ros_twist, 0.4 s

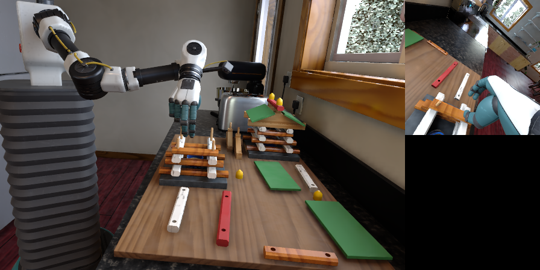R 320 -706 174, 0 -3 -100, -57 -82 2, 32, tips 15 23 124, 24 71 125, 6 70 125, -10 40 66, -22 39 60. Base. Camera 16 -1334 366, 46 84 -28, 88 -46 6

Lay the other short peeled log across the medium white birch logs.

twist: {linear: {x: -0.004, y: -0.001, z: 0.006}, angular: {x: 0.00, y: 0.00, z: 0.00}}
gripper: {position: 0.032}
thumb: {thumb_x: 0.000, thumb_y: 0.000, thumb_z: 0.000}
index: {index_x: 0.000, index_y: 0.000, index_z: 0.000}
middle: {middle_x: 0.000, middle_y: 0.000, middle_z: 0.000}
ring: {ring_x: 0.000, ring_y: 0.000, ring_z: 0.000}
little: {little_x: 0.000, little_y: 0.000, little_z: 0.000}
cmd_vel: {linear: {x: 0.000, y: 0.000}, angular: {z: 0.000}}
